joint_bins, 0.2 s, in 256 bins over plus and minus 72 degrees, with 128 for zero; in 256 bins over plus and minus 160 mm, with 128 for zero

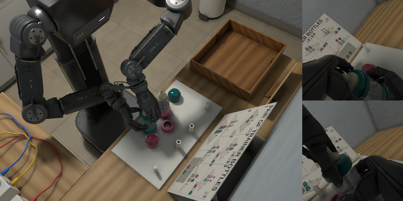R joints 9 35 -61 113 -50 -65 165, 465 -93 85, 76 55 -34, 59 -81 0, 51, tips 13 8 105, 18 71 105, 4 72 105, -10 71 102, -23 67 92. L joints 86 8 -110 102 42 -69 94, 470 -91 136, 1 0 -100, -96 28 -1, 72, tips 13 3 104, 17 -81 105, 4 -81 105, -11 -81 102, -24 -82 89. Torso joints 801. Base. Camera 863 -430 1074, -38 36 -85, 76 65 -6

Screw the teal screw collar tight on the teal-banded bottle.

128 128 128 128 128 128 128 114 128 128 128 128 128 128 128 128 128 128 128 128 128 128 128 128 128 128 128 128 128 128 194 128 125 128 128 132 128 128 131 128 128 131 128 128 130 128 128 128 128 128
